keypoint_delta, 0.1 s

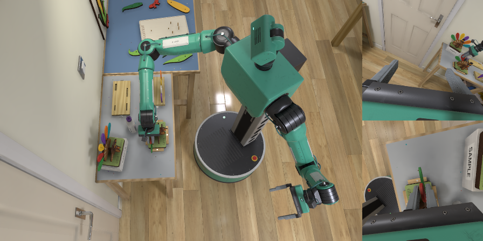R -154 1585 549, 2 96 -27, -100 1 -4, 14. L 428 1332 176, -88 45 -14, -25 -19 95, 110. Base. Camera 1734, 1 92 39, 100 -1 0

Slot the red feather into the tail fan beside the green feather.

R502499499504500502493500501 L501500500499499500499499500
